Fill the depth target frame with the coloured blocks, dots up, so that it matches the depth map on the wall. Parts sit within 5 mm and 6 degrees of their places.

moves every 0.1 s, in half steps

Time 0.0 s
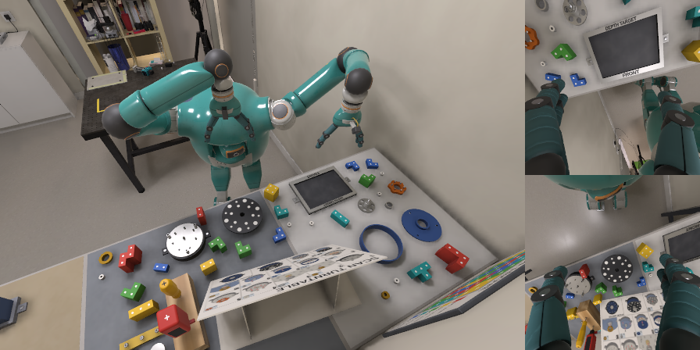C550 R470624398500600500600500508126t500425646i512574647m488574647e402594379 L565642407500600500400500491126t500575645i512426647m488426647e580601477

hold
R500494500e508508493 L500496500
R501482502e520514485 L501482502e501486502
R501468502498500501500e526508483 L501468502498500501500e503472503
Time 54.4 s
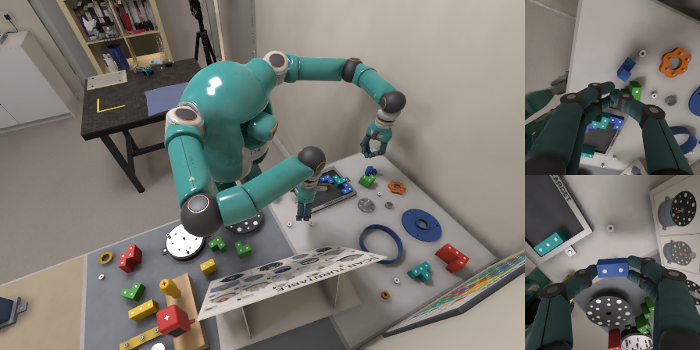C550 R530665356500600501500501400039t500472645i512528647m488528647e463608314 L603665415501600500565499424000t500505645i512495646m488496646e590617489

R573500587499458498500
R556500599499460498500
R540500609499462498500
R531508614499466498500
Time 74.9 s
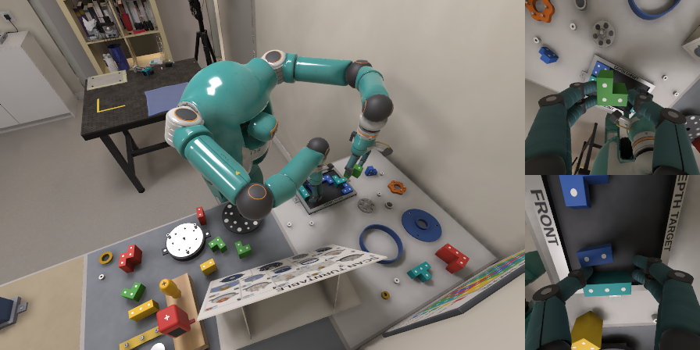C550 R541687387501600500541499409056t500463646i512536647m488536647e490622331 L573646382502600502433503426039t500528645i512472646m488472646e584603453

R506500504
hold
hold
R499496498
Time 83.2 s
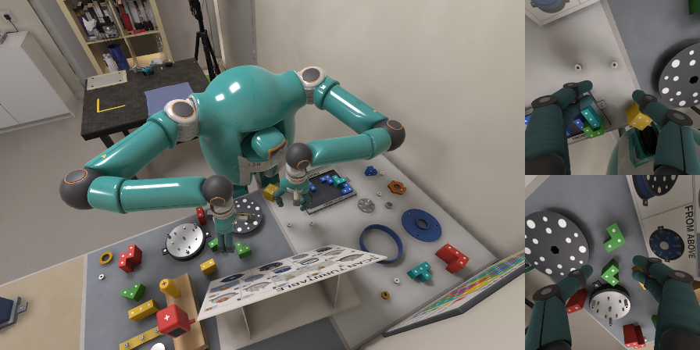C550 R471666330501600499492499400056t500463646i512536647m488536647e395604330 L520667358502600500400502507056t500537646i512464647m488464646e590616384

L522500503496488499500
L542500507490474501500
L565500512483456499500
L581500515480442496500
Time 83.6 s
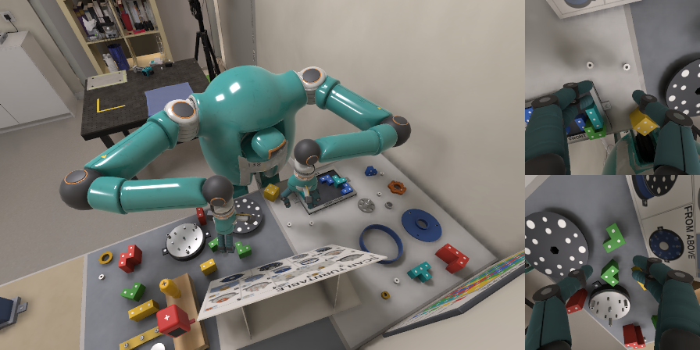C550 R471666330501600499492499400056t500463646i512536647m488536647e395604330 L529667359502600493401502489056t500537646i512464647m488464646e597616390

L583500515477434495500
L579502516476430491500
L573500516477426487500
L569500517479424482500e515490518
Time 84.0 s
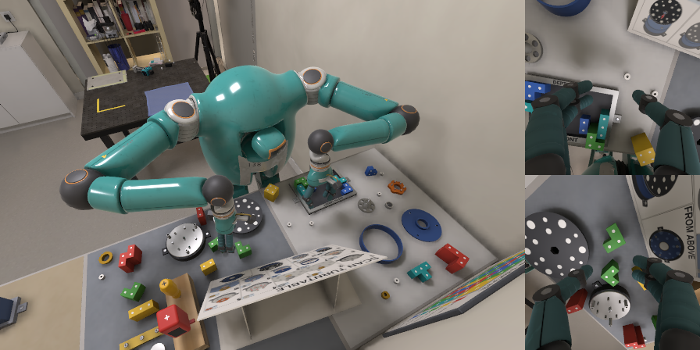C550 R471666330501600499492499400056t500463646i512536647m488536647e395604330 L546667362516596479419500441056t500537646i512464647m488464646e607615401

L566502516480422479500e502462499
L563502517484422476500e491432486
L561502520487422475500e477422476
L561498518491420472500e468420473
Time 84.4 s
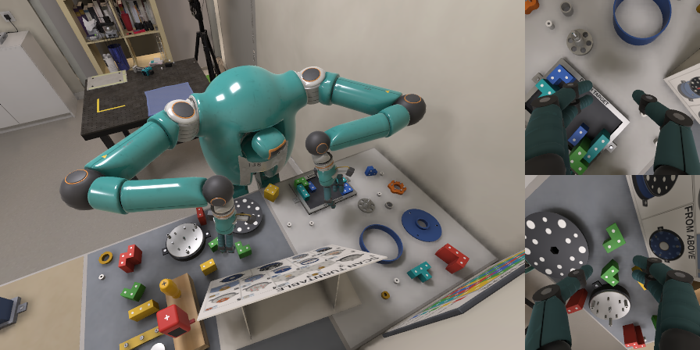C550 R471666330501600499492499400056t500463646i512536647m488536647e395604330 L561667366543589483464500407056t500537646i512464647m488464646e606603400

L559502520494420470500e460428467
L558500521499420471500e456430468
L558502523503420472500e456440470
L558500523507420470500e460452475
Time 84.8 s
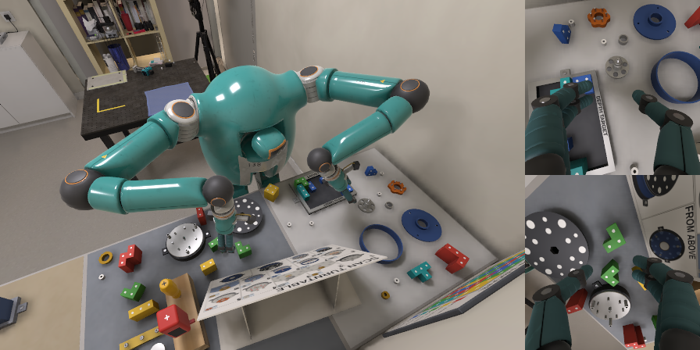C550 R471666330501600499492499400056t500463646i512536647m488536647e395604330 L574667371562577513522499403056t500537646i512464647m488464646e597588393

L559500527512422473500e473480484
L560500529515422474500e487496492
L560502535518422477500e499506496
L561504537519424481500e514520504
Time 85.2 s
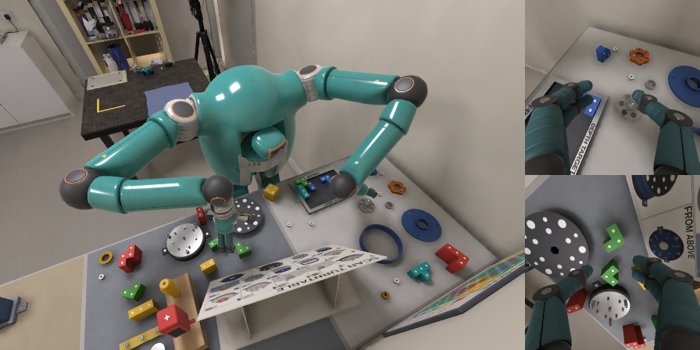C550 R471666330501600499492499400056t500463646i512536647m488536647e395604330 L587667379555562556573498431056t500537646i512464647m488464646e594586391

L562504541522426484500
L564502546523428488500
L568504553525430492500
L571508556525434494500
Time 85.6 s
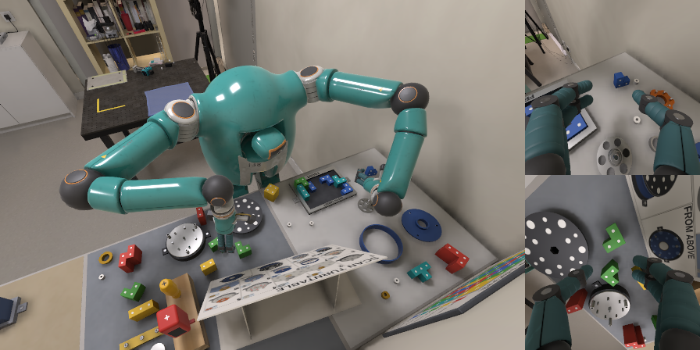C550 R471666330501600499492499400056t500463646i512536647m488536647e395604330 L599667390519546587598498479056t500537646i512464647m488464646e601594396

L566526554520444497500
L556542547515458499500
L535546528511478501500
L514540510
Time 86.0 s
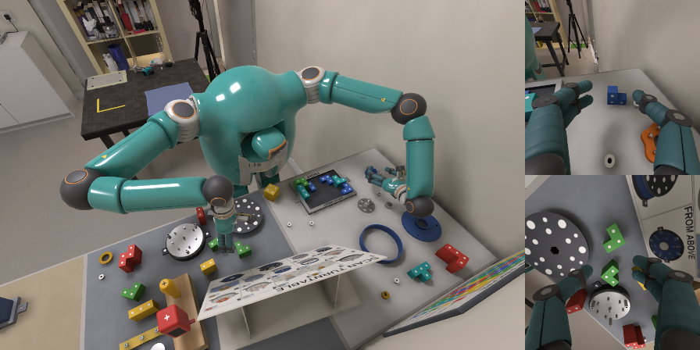C550 R471666330501600499492499400056t500463646i512536647m488536647e395604330 L610674399489535593599499512056t500537646i512464647m488464646e607606400

L500526500500500500500
L497514499
L500508500
hold
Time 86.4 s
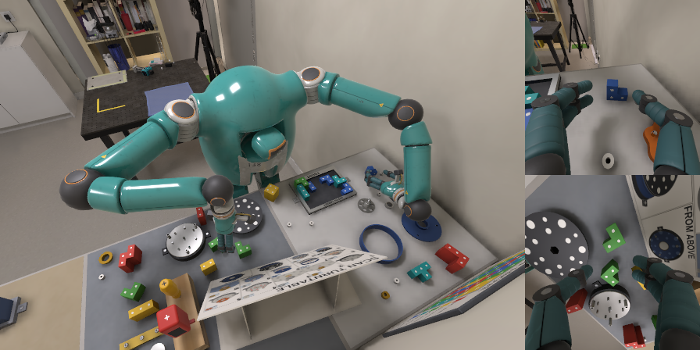C550 R471666330501600499492499400056t500463646i512536647m488536647e395604330 L610678399489534593599499512056t500537646i512464647m488464646e606609399

hold
hold
hold
L498508507t500492500i500508500m500508500
L497518518t500488500i500512500m500512500
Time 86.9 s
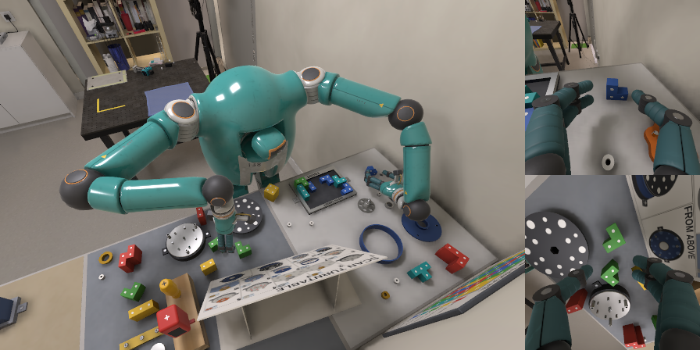C550 R471666330501600499492499400056t500463646i512536647m488536647e395604330 L610679400489535593599499512050t500534646i512467647m488467647e606609400

L496522527t500498500i500501500m500501500
L497522530t500495499i500504499m500504499e508498510
L497518530t500499500i500501500m500501500e506496511
L497512524t500493499i500506499m500505499
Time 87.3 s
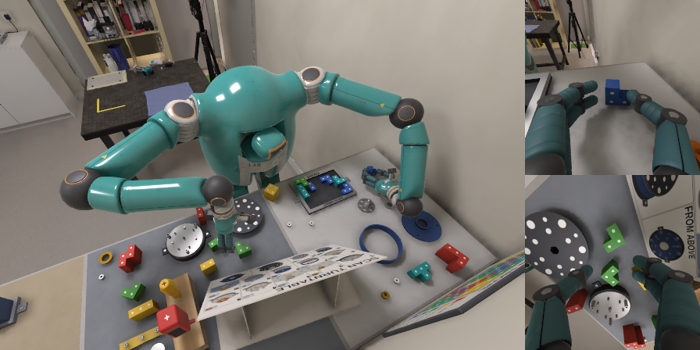C550 R471666330501600499492499400056t500463646i512536647m488536647e395604330 L610684406490535593599499512039t500529645i512472646m488472646e608609402

L497506518t500491498i500507499m500507499
L497506511t500499500i500500501m500500501
Lt500497500i500502500m500502500
Lt500502501i500500501m500500501
Lt500498500i500502500m500502500
Lt500502500i500501500m500501500
